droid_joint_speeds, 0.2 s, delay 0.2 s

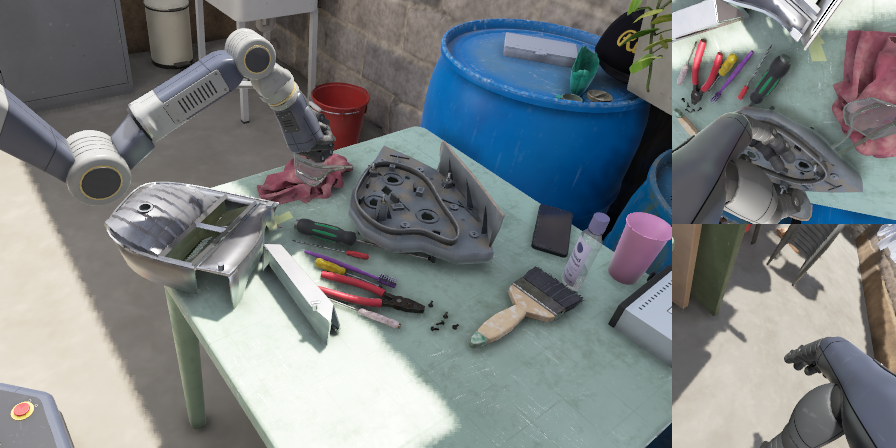R joints -82 56 44 101 -60 -97 9, 421 75 261, 0 0 -100, 100 0 0, 96, tips 15 -12 123, 21 106 124, 4 106 125, -13 107 122, -28 104 102. L joints 87 48 -2 68 9 -80 -143, 126 831 182, -19 89 -40, -54 25 81, 27, tips 15 -26 124, 24 -68 126, 6 -68 126, -10 -40 66, -21 -39 60. Torso joints 533. Camera 881 273 715, -61 49 -62, 58 81 8

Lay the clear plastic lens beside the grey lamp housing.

done
